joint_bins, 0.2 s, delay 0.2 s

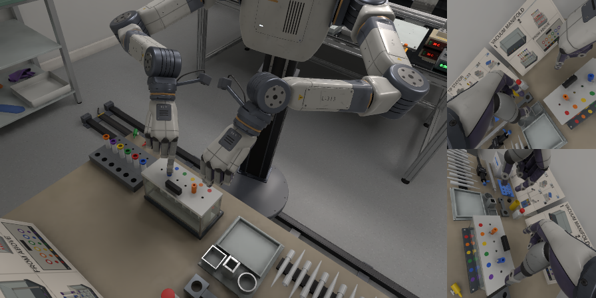R joints 61 38 -61 99 51 -68 22, 618 -127 1023, 5 -4 -100, 86 51 3, 71, tips 15 -12 123, 16 104 124, 6 44 75, -10 40 66, -21 39 60. L joints 80 22 -79 81 59 -65 36, 667 23 1062, 0 0 -100, -91 42 0, 13, tips 15 -27 124, 15 -67 126, 6 -43 74, -10 -40 66, -21 -39 59. Torso joints 781. Camera 1085 157 1593, -68 -20 -71, -37 92 9

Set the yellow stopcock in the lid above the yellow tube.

128 128 128 128 128 128 128 191 128 128 128 128 128 128 128 128 128 128 128 128 128 128 128 128 128 128 128 128 128 128 150 128 147 128 132 109 128 126 107 156 128 128 128 128 128 128 128
